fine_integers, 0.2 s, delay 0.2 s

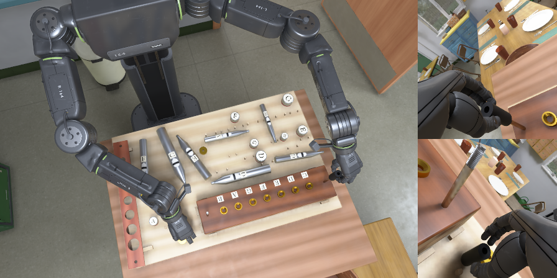R 671 -6 62, 0 0 -100, 97 25 0, 35, tips 13 16 104, 20 63 105, 5 63 105, -8 34 56, -18 33 50. L 651 482 200, 3 1 -100, -97 -26 -3, 14, tips 13 -26 104, 20 -53 105, 6 -52 105, -8 -36 47, -18 -35 42. Base. Camera 753 55 1133, -32 8 -94, 27 96 -1
67128,-567,6195,-19252,-24820,-17,3492,1291,1577,10448,1968,6330,10538,519,6327,10539,-822,3365,5551,-1812,3319,4985,65108,48182,20003,-24679,18947,-265,1375,1320,-2641,10419,1995,-5320,10541,565,-5233,10520,-837,-3612,4697,-1814,-3486,4249,0,0,0

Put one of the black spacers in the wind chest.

67100,-561,5631,-19241,-24818,24,3518,1286,1624,10473,1963,6342,10587,516,6341,10543,-826,3390,5599,-1786,3351,4994,65123,48157,19769,-24673,18943,-280,12,1413,-4400,9839,1811,-4320,10231,528,-4334,10127,-863,-3546,4671,-1782,-3486,4247,-23,27,2
